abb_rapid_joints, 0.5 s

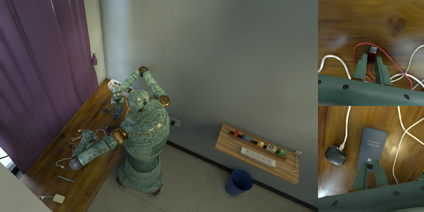R joints 121 15 -123 108 -98 69 101, 445 -57 352, 1 -1 -100, -58 -81 0, 16. L joints 48 83 -68 135 88 -87 -90, 316 341 269, 0 0 -100, -18 98 0, 18. Torso joints 248. Base. Camera -570 743 2120, 35 -50 -80, -71 -69 12
T_ROB_R: MoveAbsJ [120.9,14.9,-123.5,107.6,-98.2,69.1,100.7], vmax, fine, tool0;
T_ROB_R: g_MoveTo 15.7;
T_ROB_L: MoveAbsJ [47.6,83.0,-67.5,135.1,88.2,-86.7,-89.6], vmax, fine, tool0;
T_ROB_L: g_MoveTo 18.4;
Set_torso [248.2];
Set_base [0.0,0.0,0.0];

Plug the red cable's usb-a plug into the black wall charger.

T_ROB_L: MoveAbsJ [47.4,82.7,-67.6,134.9,87.8,-86.6,-89.5], vmax, fine, tool0;
